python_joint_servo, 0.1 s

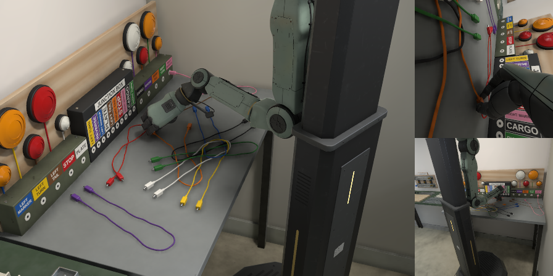R joints -3 -10 107 42 -63 -111, 514 142 19, 64 2 -77, -3 100 0, 2, tips 19 42 149, 21 72 151, 8 53 90, -13 48 80. Torso joints 761. Base. Camera -670 940 880, 63 -56 -54, -67 -74 -1
arm.servo_j([-0.047, -0.181, 1.860, 0.730, -1.107, -1.938])
arm.gripper.move(0.002)
arm.move_thumb(0.019, 0.042, 0.149)
arm.move_index(0.021, 0.072, 0.151)
arm.move_middle(0.008, 0.053, 0.090)
arm.move_ring(-0.013, 0.048, 0.080)
torso.move(0.761)
base.move(0.000, 0.000, 0.000)

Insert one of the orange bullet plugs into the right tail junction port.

arm.servo_j([-0.048, -0.180, 1.860, 0.729, -1.107, -1.938])
arm.gripper.move(0.000)
arm.move_thumb(0.020, 0.049, 0.146)
arm.move_index(0.022, 0.065, 0.148)
arm.move_middle(0.008, 0.053, 0.088)
arm.move_ring(-0.013, 0.048, 0.079)
